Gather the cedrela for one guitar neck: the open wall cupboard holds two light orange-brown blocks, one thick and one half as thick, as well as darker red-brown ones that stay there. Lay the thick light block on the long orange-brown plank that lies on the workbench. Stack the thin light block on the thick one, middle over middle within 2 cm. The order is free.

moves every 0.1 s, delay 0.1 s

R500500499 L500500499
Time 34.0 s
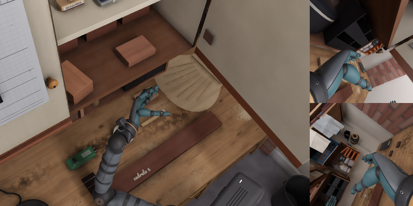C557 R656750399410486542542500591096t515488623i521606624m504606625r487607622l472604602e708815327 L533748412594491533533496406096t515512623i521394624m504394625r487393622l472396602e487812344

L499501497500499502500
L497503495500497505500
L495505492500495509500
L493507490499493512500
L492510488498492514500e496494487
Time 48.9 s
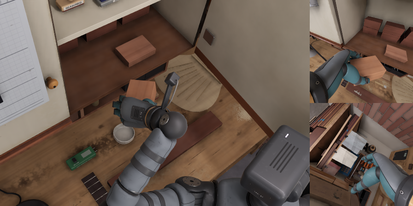C557 R656672399410486542542500591096t515488623i521606624m504606625r487607622l472604602e708737327 L511698376519577561598491480070t516493626i521407627m504409625r487409622l473409608e497698297

L518533516498518498500
L518538520498517499500
L517540523498516500500t499463494
L517541524499514501500
L517541525500512501500
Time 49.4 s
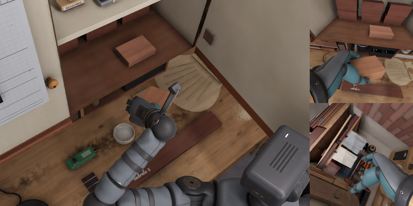C557 R656672399410486542542500591096t515488623i521606624m504606625r487607622l472604602e708737327 L522718386539579547586489450070t515493626i521407627m504409625r487409622l473409608e488711305

L517540526500511501500
L517540526500509502500
L516541526500507502500
L516542526501507502500
L517542525502506502500
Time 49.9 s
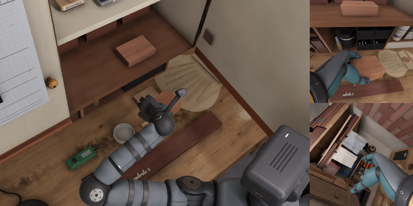C557 R656672399410486542542500591096t515488623i521606624m504606625r487607622l472604602e708737327 L533742401545581539575491434070t515493626i521407627m504409625r487409622l473408608e484719318

L517541524502505502500
L518542523502505503500
L519543521503504503500
L520543519504503502500
L522543517505502502500
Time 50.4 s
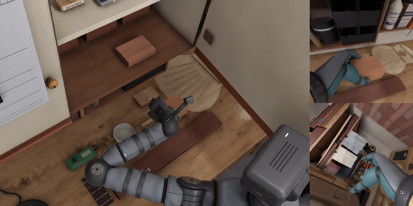C557 R656672399410486542542500591096t515488623i521606624m504606625r487607622l472604602e708737327 L545766414545581537567497426070t515493626i521407627m504409625r487409622l473408608e485735337

L523544514505502502500
L525544511506502502500
L526543507507501502500e521541513
L526540502506500501500e521537508
L525535499506501501500e520533504
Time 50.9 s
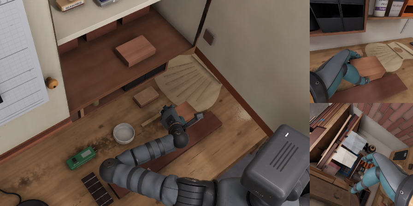C557 R657672399410486542542500591096t515488623i521606624m504606625r487607622l472604602e708737326 L560790420545578544563507423070t515493626i521407627m504409625r487409622l473408608e494758347

L520526497505501500500
L514517496504500500500
L508511497503500500500
L504506498
L501502498
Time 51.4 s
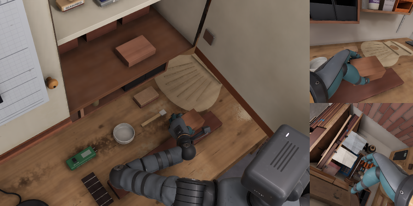C557 R657672399410486542542500591096t515488623i521606624m504606625r487607622l472604602e708737326 L569801419545574549563513423070t515493626i521407627m504409625r487409622l473408608e502771347

hold
hold
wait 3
L499498499
Lt501463494i501515501l499499500
L499498499501500500500
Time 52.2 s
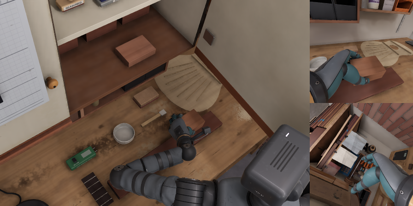C557 R657672399410486542542500591096t515488623i521606624m504606625r487607622l472604602e708737326 L569801419545574549563512423070t515493626i521407627m504409625r487409622l473408608e502772347

hold
Ll500502501
L500501498
L503506495500500499500
L506512491
L506516489500500499500t502462494l501500500
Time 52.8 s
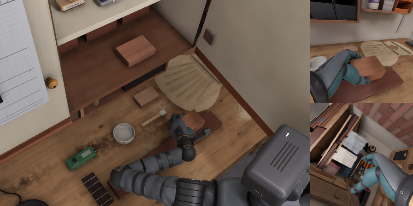C557 R657672399410486542542500591096t515488623i521606624m504606625r487607622l472604602e708737326 L569802418546574549563513423070t515493626i521407627m504409625r487409622l472409609e502772346

L506518490500500499500
L504517493
L502514496499500499500
L501511497
L500509498t501471497i500511501m500510500r500504500
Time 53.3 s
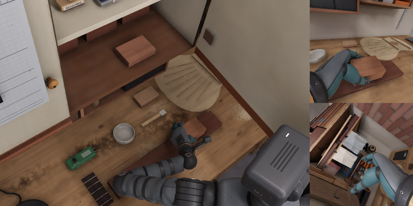C557 R657672399410486542542500591096t515488623i521606624m504606625r487607622l472604602e708737326 L572811414547574549563511423070t515493626i521407627m504409625r488409622l472409608e505777343

Lt500490500i500504501m500503500r500501500
L499502498t500501500i500499500m500499500r500499500l500499500
Lt500501500i500499500m500499500r500499500
Lt500501500i500498500m500498500r500498500l500498499
Lt499501500r500498500l500497499
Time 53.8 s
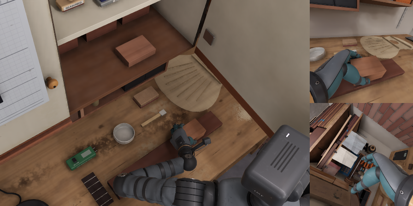C557 R657672399410486542542500591096t515488623i521606624m504606625r487607622l472604602e708737326 L572814414547574549563511423075t516495626i522405626m504407625r487408621l473409608e505778342

hold
hold
L498492498t500501501i499499501m500498500r500498500l500498499e497495504
L497482497t500510499i499493499m500488500r500489500l500492496e493491506
L495473499499501500500t500512498i500492498m500488500r500490500
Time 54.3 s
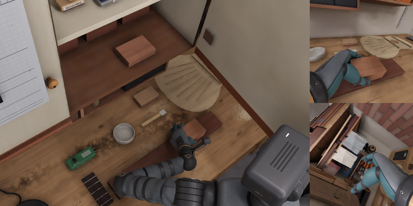C557 R657672399410486542542500591096t515488623i521606624m504606625r487607622l472604602e708737326 L572812413547574548563511423080t515498626i521402627m504405625r487405622l473406607e504776344

L493466502498502500500t500511497i500494498r500493500
L491458505497504501500t500507498i500497499r500496500l499493497
L489452508496505501500t500504499
L489449509496506501500i500499500e488467515
L489448509495506501500t500501500
